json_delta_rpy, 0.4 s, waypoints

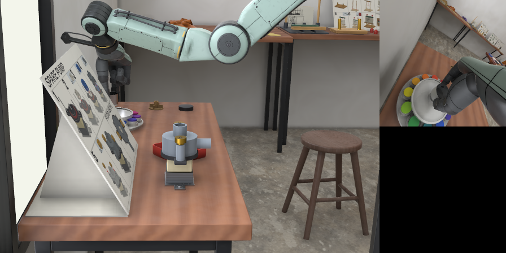R 704 -138 88, 0 0 -100, -16 -99 0, 21, tips 21 28 149, 20 83 150, 8 54 76, -13 52 68. Base. Camera 331 1424 466, 9 -96 -28, -100 -10 2

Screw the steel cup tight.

{"arm": {"position": {"x": 0.2, "y": 0.0, "z": 0.0}, "rotation": {"roll": 0.0, "pitch": 0.0, "yaw": 3.6}, "grip": 0.20, "thumb": {"thumb_x": 0.0, "thumb_y": -1.1, "thumb_z": 0.0}, "index": {"index_x": 0.1, "index_y": 1.0, "index_z": 0.0}, "middle": {"middle_x": 0.0, "middle_y": -0.2, "middle_z": 0.3}, "ring": {"ring_x": 0.0, "ring_y": -0.8, "ring_z": 0.5}}, "base": {"forward": 0.2, "left": 0.0, "turn_left": 0.0}}
